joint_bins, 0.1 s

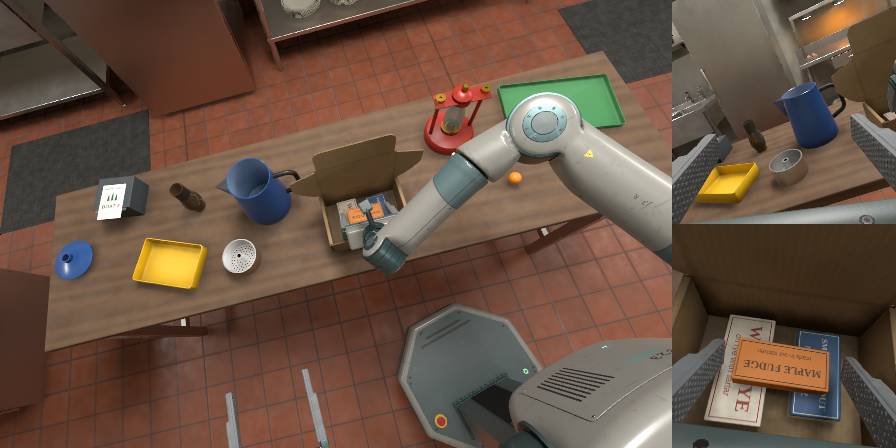R joints 95 -11 -114 93 -121 86 126, 617 138 80, 62 -16 -77, -25 -97 0, 114. L joints -41 23 72 143 101 -48 135, 339 492 268, 98 -18 -7, -20 -94 -26, 128. Torso joints 739. Base. Camera 335 275 911, 33 -6 -94, -46 -88 -11

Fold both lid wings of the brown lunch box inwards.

132 129 132 131 132 131 128 227 128 128 128 128 128 128 128 255 128 128 128 128
